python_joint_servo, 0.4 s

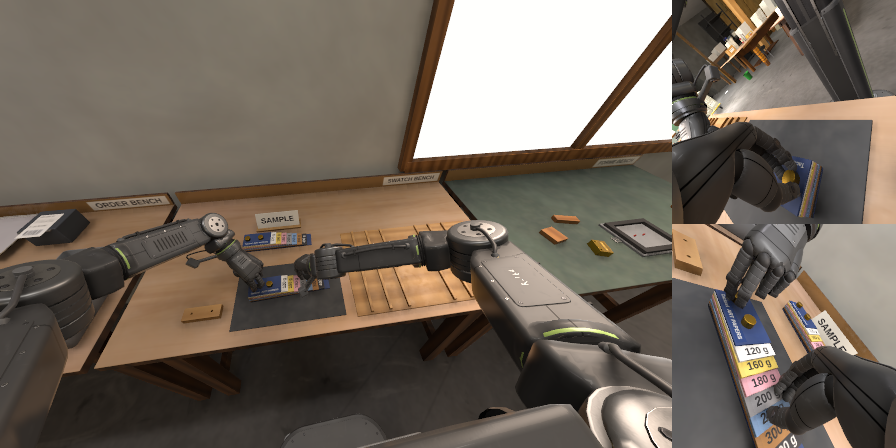R joints 69 25 -102 96 33 -48 62, 506 14 28, 2 2 -100, 84 54 2, 14, tips 13 26 105, 18 53 105, 3 52 105, -11 54 102, -23 55 92. L joints 77 33 -105 64 128 -74 -110, 500 164 44, 0 -1 -100, 63 78 -1, 10, tips 11 -26 104, 20 -49 105, 4 -49 106, -8 -36 47, -18 -35 43. Torso joints 797. Base. Camera 129 -13 625, 70 -12 -70, -17 -98 0
right.servo_j([1.203, 0.433, -1.779, 1.669, 0.577, -0.831, 1.079])
right.gripper.move(0.014)
right.move_thumb(0.013, 0.026, 0.105)
right.move_index(0.018, 0.053, 0.105)
right.move_middle(0.003, 0.052, 0.105)
right.move_ring(-0.011, 0.054, 0.102)
right.move_little(-0.023, 0.055, 0.092)
left.servo_j([1.336, 0.571, -1.826, 1.119, 2.234, -1.291, -1.917])
left.gripper.move(0.010)
left.move_thumb(0.011, -0.026, 0.104)
left.move_index(0.020, -0.049, 0.105)
left.move_middle(0.004, -0.049, 0.106)
left.move_ring(-0.008, -0.036, 0.047)
left.move_little(-0.018, -0.035, 0.043)
torso.move(0.797)
base.move(0.000, 0.000, 0.000)

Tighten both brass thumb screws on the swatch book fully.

right.servo_j([1.191, 0.421, -1.792, 1.641, 0.587, -0.825, 1.068])
right.gripper.move(0.018)
right.move_thumb(0.013, 0.027, 0.104)
right.move_index(0.019, 0.058, 0.107)
right.move_middle(0.003, 0.055, 0.106)
left.servo_j([1.338, 0.568, -1.826, 1.114, 2.230, -1.285, -1.900])
left.gripper.move(0.016)
left.move_thumb(0.011, -0.023, 0.104)
left.move_index(0.019, -0.052, 0.106)
left.move_middle(0.002, -0.053, 0.106)
left.move_ring(-0.009, -0.035, 0.047)
torso.move(0.796)
